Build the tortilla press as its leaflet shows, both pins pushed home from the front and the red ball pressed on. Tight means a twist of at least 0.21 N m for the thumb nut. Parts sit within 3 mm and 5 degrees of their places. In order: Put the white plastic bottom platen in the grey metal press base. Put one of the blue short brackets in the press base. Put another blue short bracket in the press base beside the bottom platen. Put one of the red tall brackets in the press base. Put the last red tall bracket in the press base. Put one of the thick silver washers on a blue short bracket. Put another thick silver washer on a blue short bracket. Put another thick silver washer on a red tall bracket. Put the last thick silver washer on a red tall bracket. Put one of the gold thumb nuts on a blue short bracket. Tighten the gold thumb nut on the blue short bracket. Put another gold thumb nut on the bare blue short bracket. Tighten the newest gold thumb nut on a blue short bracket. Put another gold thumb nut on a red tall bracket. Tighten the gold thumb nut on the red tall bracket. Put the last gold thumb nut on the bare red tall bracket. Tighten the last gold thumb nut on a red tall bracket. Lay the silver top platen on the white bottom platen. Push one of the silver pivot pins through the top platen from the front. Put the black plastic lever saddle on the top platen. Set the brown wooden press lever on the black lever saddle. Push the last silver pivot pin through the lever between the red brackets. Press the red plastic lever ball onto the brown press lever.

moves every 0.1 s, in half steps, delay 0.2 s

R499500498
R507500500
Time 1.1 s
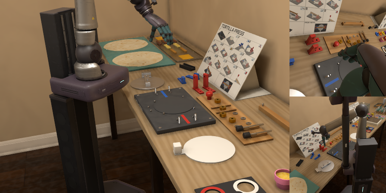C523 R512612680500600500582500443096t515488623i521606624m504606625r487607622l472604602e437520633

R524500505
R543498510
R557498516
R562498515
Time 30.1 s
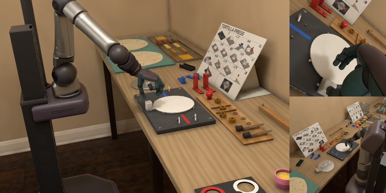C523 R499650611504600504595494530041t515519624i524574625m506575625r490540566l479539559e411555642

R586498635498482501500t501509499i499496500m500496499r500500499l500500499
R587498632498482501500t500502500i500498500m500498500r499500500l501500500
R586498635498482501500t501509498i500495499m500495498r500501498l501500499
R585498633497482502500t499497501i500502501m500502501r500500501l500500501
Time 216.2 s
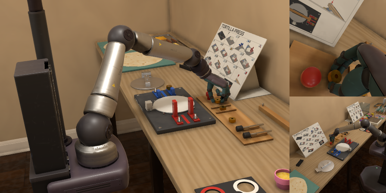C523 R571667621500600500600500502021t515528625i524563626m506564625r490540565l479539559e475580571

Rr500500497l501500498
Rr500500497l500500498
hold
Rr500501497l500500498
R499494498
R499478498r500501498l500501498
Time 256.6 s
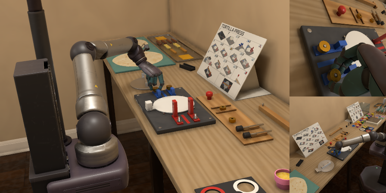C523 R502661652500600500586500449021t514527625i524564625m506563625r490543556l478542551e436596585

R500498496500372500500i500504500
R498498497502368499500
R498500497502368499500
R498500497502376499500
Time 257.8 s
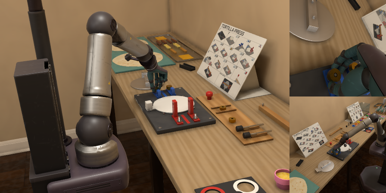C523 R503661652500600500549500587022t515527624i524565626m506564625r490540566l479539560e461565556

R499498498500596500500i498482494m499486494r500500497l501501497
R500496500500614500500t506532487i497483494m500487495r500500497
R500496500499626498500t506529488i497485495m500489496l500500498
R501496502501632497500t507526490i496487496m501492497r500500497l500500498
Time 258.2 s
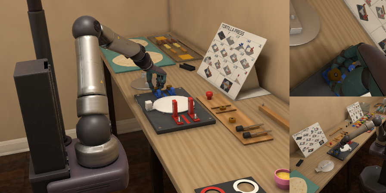C523 R503662651499600500580501560016t512531623i525563625m505560623r490540562l479540556e447568562

R501496502500634496500t507522493i497489497m501495498l500500498
R501496502499634498500t507518494i498491497m501496498r500501497l500501498
R501496502499612498500t503510498i499495499m500498499r500500499l500500499
R503498501499574498500t500501500i500500499m499499500r500500501l500500501
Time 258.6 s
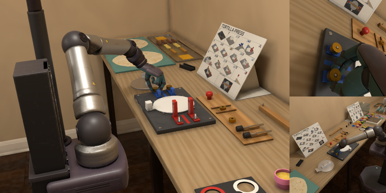C523 R502661651499600500599501487018t512529624i524563625m506561624r490540559l479540553e432583576

R504496500500512500500t500498500i500502500m499501500
R504496500500448500500t502497500i500504500m500503500
R502496499501400502500t503496500i500506500m501506500r500500502l500500502
R500498496500376500500t505497500i500504500m501506500r500501503l501499503
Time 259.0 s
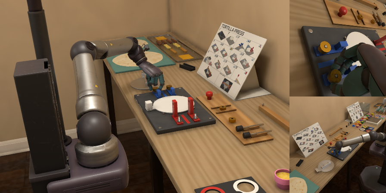C523 R502661652500600500588500453022t510526624i524565625m505563624r490540559l478540554e436595585

R500500496500370500500t504498500r500500504
R498500497502368499500t502500500i499501500r500500504l501499503
R498500497502374499500m500501501r500500502l500500502
R498498497502384499500r500500502
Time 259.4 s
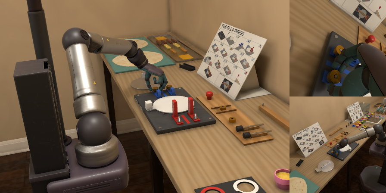C523 R503661652499600499598501522031t515523624i524569625m506569624r490540563l479539557e434580573

R499498498502396499500t500503500i500498500m500498500l500500502
R500496500503420501500t500505500i500496500m500495500l500500501
R502494499503446501500
R499494498503474501500t500504500i500496500m501496500
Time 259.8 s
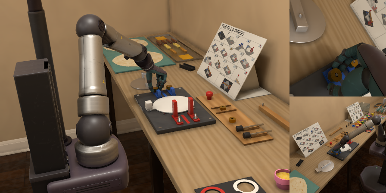C523 R503662652500600499562501578029t515525624i524569625m506569625r490540566l479539559e451567561

R499494498503496501500t500499500i500496500m501497500
R498498497501528502500t500503499i500499500m500499499
R498500497500560500500t501517495i499494498m499493497r500500498l500501498
R498500497500586500500t503529490i498488496m499488495r500500497l501500497
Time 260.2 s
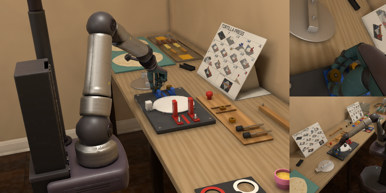C523 R503661652499600500552500585023t515526624i524565625m507564625r490540566l479539559e459565557

R499496498499606498500t504533486i497483494m499485493l501501497e362562569
R502496499499620498500t506533486i497483494r500500497l501501498
R502496499499628498500i497482494m500486494r500500497l501500498
R502496499501632497500t506530487i498483494m500488495l500500498
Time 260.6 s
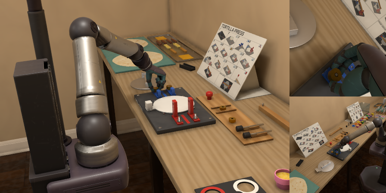C523 R502662651498600500585502552018t514530623i523565625m505561624r490540563l479540556e444570564

R502496499499632498500t506528489i499485495m500490496r500500497l500500498
R502496499499626498500t506524491i499489496m500492496l500500498
R502496499497590499500t506521493i498491497m500493497r500501497l500501498
Rt506517495i498492498m500494498l500501498
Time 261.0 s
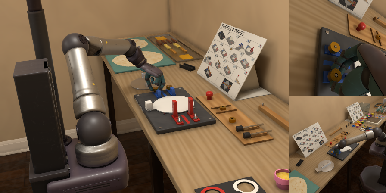C523 R502661652499600501597501478017t512530624i524564625m506561624r490540559l479540554e431586578

Rt507515496i498492498m500495498
R503496498500504500500t507514496i499492498r499501499l500501499
Rt506513497i499493498l500501499
Rm500496498r499501499
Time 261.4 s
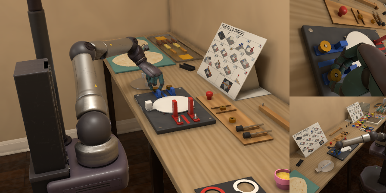C523 R502661652500600500587500450019t513529624i524565625m506562625r491541557l479541552e435596585

R499498498t506516495i498492497m500495498r500501499
hold
Rr500501499
Rt505514496i499490497
hold
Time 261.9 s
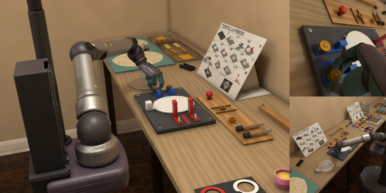C523 R502661651500600500586500449019t515530624i524566625m506562625r490542556l478542551e435596585

R499498498
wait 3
R503498498500504500500t503511497i498492498m500496498
R506496499501502502500t501504499i499497499m500499499
R507496500501466502500t500499500i500501500m500501500
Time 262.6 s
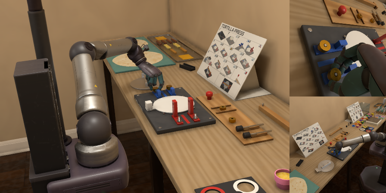C523 R502661651500600500586500449019t516530624i524566625m506562625r490543556l478542551e435596585

R507496500501420502500t500497500i501503500m500503500
R503496498500382500500t501497500i501505500m500504500
R501498497500368500500i500502500
R500500496500366500500
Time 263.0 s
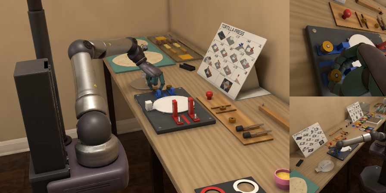C523 R502661652499600500593501464024t514527624i524567625m506564625r490543556l478542551e434592582

R500502496502368499500
R500500496502378499500m500502500r500499501l500499501
R498498497502390499500t500499500i500501500r500499502
R499496498502406499500t499505500i500496500m501496500r500498510l501497509
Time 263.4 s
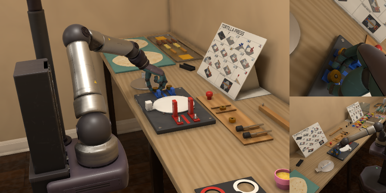C523 R503661652499600499592502540028t516525624i524569625m506567625r490543556l478542551e437574568

R499496498503432501500m501496500l501498508
R499494498503458501500r500499507
R499494498503484501500t500501500i499500500m500501500
R499496498503508501500t501516495i498493498m499494498r500500499l500500499
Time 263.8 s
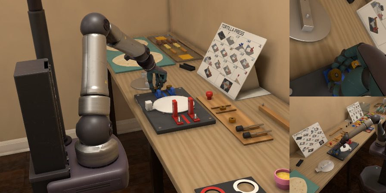C523 R503662652500600499552501585022t515528624i524566625m507564625r490540565l479539559e460565557

R501500497500540500500t503530488i498486495m499487494r500500497l500500497
R499500498500570500500t504535485i498483494m499485493l501500497
R500498500500594500500t504532487m500488495r500500497
R500496500499612498500r500500497l501501498
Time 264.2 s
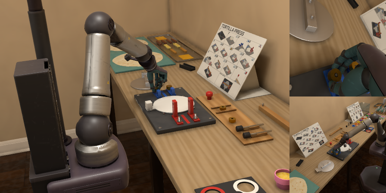C523 R503662651499600500555500584018t515530624i523565625m506562624r490540564l479539558e457565558

R502496499499624498500t506529488i498486496l501501498
R502496499498630497500t507527489i498488496m499490496r500500497l500500498
R502496499501634497500t507523491i498490497m499492497l500500498
R502496499499634498500t507520494i498492498m499493498r500501497l500500498
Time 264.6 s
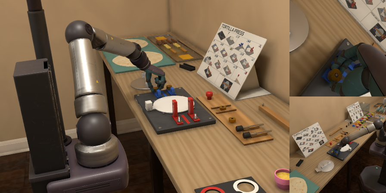C523 R502662652498600500593502538017t512530624i524563624m507562624r490540561l479540555e437575568

R502496499499616498500t504512497i499495499m500496499r500500499l500500499
R502498499499578498500t500501500i500499500m500499500r500500501l500500501
R503498498499520498500t500499500i500502500m501502500
R503498498500456500500t501497500i500504500m501504500
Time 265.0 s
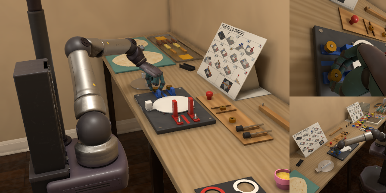C523 R502661652499600500593501463018t513529624i524564625m506562624r490540558l479540553e434592582

R501498497500406500500t502495500i500506500m500506500r500500502l501500502
R500498496500378500500t503496500i500503500m500506500r500500503l500500503e476406422
R498498497500370500500t503497500i500502500m500503500r500500504
R498500497500368500500t502500500r500501503l500500503
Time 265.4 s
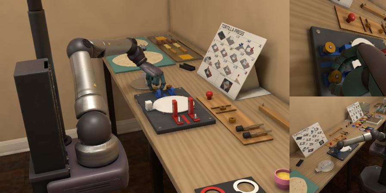C523 R503661652499600500596501473027t512525624i524567625m507566625r490540560l479540554e433590581

R498500497503372501500r500500502
R500498496503382501500m500500501r500500502
R499496498503394501500t500503500i500499500m500499501l500499501
R499494498503418498500t500505500i500496500m500496500
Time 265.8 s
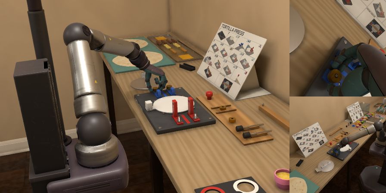C523 R503662652499600499588502547031t515523624i524569625m507569625r490541564l479540558e439573567

R500494500503444498500m500495500
Rt500504500i499496500m500495500
R499496498501494502500m500499500
R499498498501526502500t501511497i499496499m499496498r500500499
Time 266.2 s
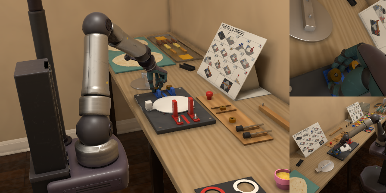C523 R503662652500600500550500587024t515527624i524566625m507565625r490540565l478539559e460565557

R499500498500556500500t502518495i499493498m499493497r500500497l501501497
R499500498500582500500t502515495i499494498m500495497
R499498498499602498500t503517495i499492498m500495498r500500497
R500496500499620498500t503519494m500494498r500500497l501500498
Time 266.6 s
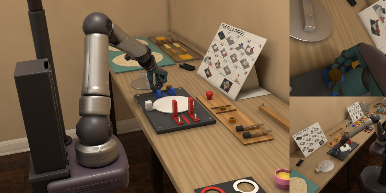C523 R503662651499600500559501581019t514529624i523565625m506563624r490540564l479539558e455566559

R500496500499630498500t504522492i499490497m500492497l500500498
R500496500501634497500t504525491i498489496m500491496r500500497l500500498
R502496499501634497500t505526490i498489496r499500497l500500498
R502496499499628498500m499491496l500501498
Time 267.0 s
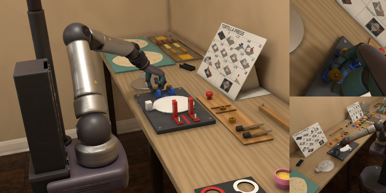C523 R502662651498600500596502528018t513529624i524564625m506562624r491540561l479540555e434577570

R502496499499594498500t506524491i499490497r500501498l500501498
R503496498499552498500t506523492m499492497
R503496498t507522493i499491497r500501499l500501498
Rt507520493m500493497r499501499
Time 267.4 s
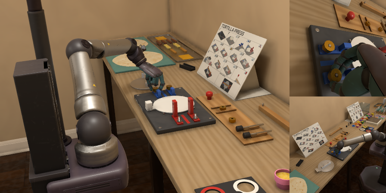C523 R502662652499600500590501457018t512530624i523564625m506562624r490540558l478540553e434594584

Rt506519493i498492497
R501498497500500500500t506518494m500494497r500501499
Rr500502499
hold
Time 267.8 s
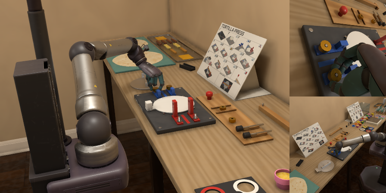C523 R502662652500600500587500450018t513530624i524564625m506562624r490542556l478541551e435596585

R502498499
R499498498
hold
hold
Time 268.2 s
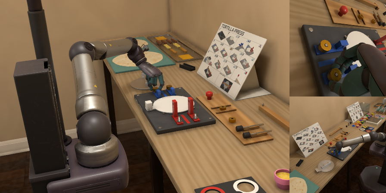C523 R502662651500600500587500451018t515530624i523565625m506562624r490543556l478542551e435596585

R501498497
hold
R499498498
hold
hold
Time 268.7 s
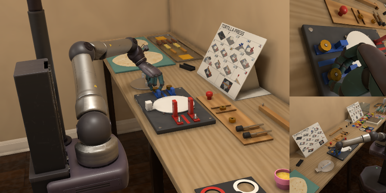C523 R502662651500600500587500451018t515530624i523565625m506562624r490543556l478542551e435596585

Rt503517495m500494498
R501498497500502500500t501511497i499494499m500496499
R503496498500508500500t500502500i500499500m500499500
R506496499500494500500t500498500i500502500m500502500
R506496499500452500500t501497500i500504500m500504500
R504496500501408502500
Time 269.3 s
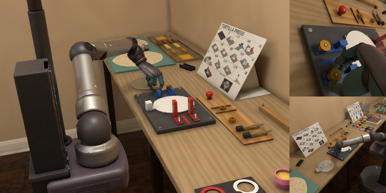C523 R502662651500600500586500449020t515529624i523566625m506563624r490543556l478542551e435596585

R501496497500380500500i500501500
R500498496502370499500i500498500
R498500497502366499500
R500500496502370499500t499501499i500499500
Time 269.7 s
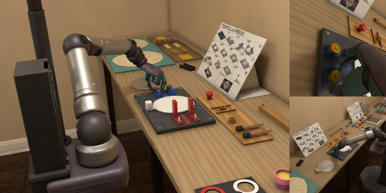C523 R503661652499600500600501498027t516525624i523569625m506567624r490543556l478542551e432586578

R500500496502382499500
R498498497502392499500t499500500m501501501r500499502l500499502
R499496498502414499500t499502501i500497501m501497501r500497510l501498509
R500492500503440501500r500497510
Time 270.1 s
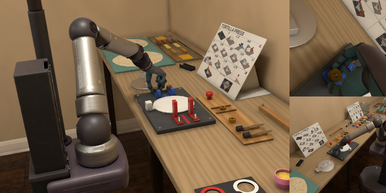C523 R503662651499600499575501566026t516526623i523567625m506567624r490543556l478541551e443570564

R500494500503470501500t500503501i500496500m500496500l501499506
R497496499503492501500t500502500i500498499m500499500
R498498497500522500500t501515496i499492497m499494497r500500499l500500499
R498500497500554500500t503527490i498486495m499488494r500500497l500500497
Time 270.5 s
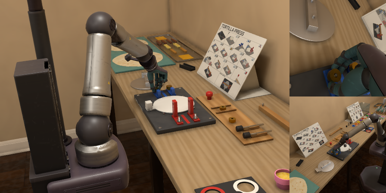C523 R503662652500600500549500587022t515527625i523565626m507563625r490540566l479539559e460565557

R499498498500580500500t503527490
R499496498500600500500t504525491i498486496m500489496r500500497l501501497
R500496500500616500500t504523492m500490497r500500497
R500496500499628498500t504522492i498487496m499491497l501501498
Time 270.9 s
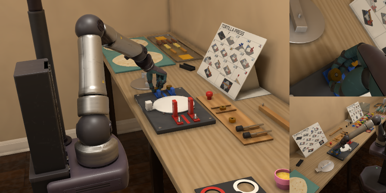C523 R503662651499600500573501568018t514530624i523564625m506562624r490540563l479539557e450567561

R500496500498632497500t504520494i499489497m499493497r500500497l500500498
R500496500498634497500t505516495i499492498m499495498l500500498
R500496500499632498500t505513496i499494498m500496498
R501498497499602498500t503505499i499498499m500498499r500501500
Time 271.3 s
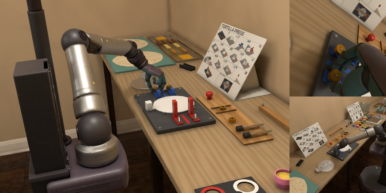C523 R502662652499600500600501501018t512529624i524562625m506562625r490540560l479540554e433581573

R501498497500560500500t502500500i500501500m500499500r500500501l500500501
R501496497500492500500t503498500i500503500m500501500
R501498497501432502500t504496500i500505500m500503499r500500501e468452461
R501498497500390500500t504496500i500506500m500506499r500500502l500500502
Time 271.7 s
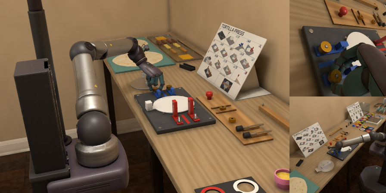C523 R502662652500600500586500450022t509527624i524563625m506564625r490540560l479540554e435596585

R500498496500374500500t504497500m500506500l501499503
R500498496500368500500t502499500r500500502l501498503
R498500497500368500500t501501500m500501501r500500502l501499503
R498500497502376499500r500500502l500500502
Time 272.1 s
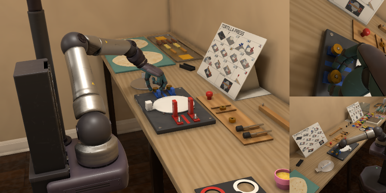C523 R503661652499600500600501508032t514522624i524569625m506569625r490540562l479539556e431585576

R499500498502388499500r500500502
R499498498503402501500t500504500i500495500m500495500r500500503l500500501
R501494497503428501500l500500501
R501492497503454501500t500504500i500495500m500495500
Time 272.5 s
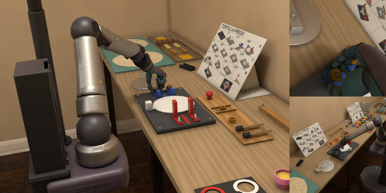C523 R502662652499600499570501572031t515524624i524569625m506570625r490540564l479539559e445569563

R499494498502480499500t500503500i499500500m500496500
R499498498502504499500t500504500
R499500498500538500500t501508498i499494498m500496498r500500499
R499500498500568500500t502521493i499487496m500490495r500500497l500500498
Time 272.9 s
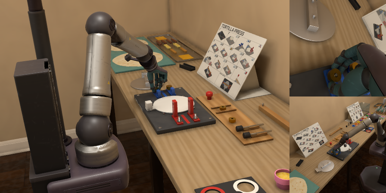C523 R503662652500600500549500587023t515527624i524566626m506564626r490540566l479539559e460565557

R499498498500592500500t502519494m500492496l501500497
R499496498500610500500t503520494i498488497m500492497r500500497
R500496500501622497500t506522492i498488496m499491496r500500497l501501497
R500496500501630497500t509523492i498488496r500500497
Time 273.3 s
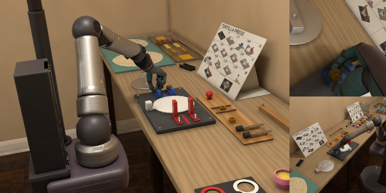C523 R503662651499600500583501555017t511530623i524563625m506562624r490540563l479539557e441571565

R498496501499634498500t512525491i498487496m499488496r500500497l500500498
R498494501499634498500t514521493m500492497r500500497l500500498
R500496500499618498500t516518494i497490497m500494498l500500498
R500496500499578498500t519514497i497492498m500496499r500501498l500501498
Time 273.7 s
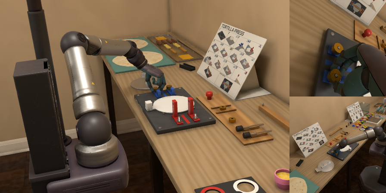C523 R503662651499600500600501491013t505532622i525562625m505559624r491540560l479540555e431584575

Rt517508499i498495499m500499500r500501498l500501498
Rt511503500i499497499m501500500
R501496506t510500501i499498499m501501500r499501499l500501499
Rt510499501m500502500r499502500l500501500
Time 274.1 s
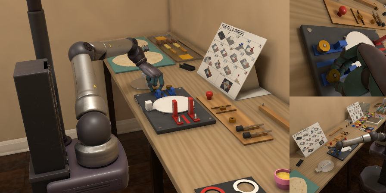C523 R502662650500600500587499450011t505534622i524562625m506558624r491541557l479541552e434596585

R499500498500500500500t511498502i499499500r499501501l500500501
R501500497r500500502l500499502
Rt511501501i500496499m500498500r500500502l501499502
Rt508503500i500496499r500500502
